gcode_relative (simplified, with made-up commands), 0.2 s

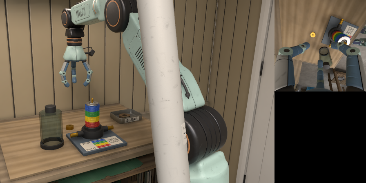R 538 -172 1047, -1 -1 -100, -81 58 0, 66, tips 0 -41 147, 35 21 146, -35 21 146. Base. Camera -232 549 1275, 53 -81 -24, -83 -55 4

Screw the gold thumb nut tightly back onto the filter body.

G91 G1 X24.2 Y-1.7 Z-34.3 A0.0 B0.0 C1.3 S66.2
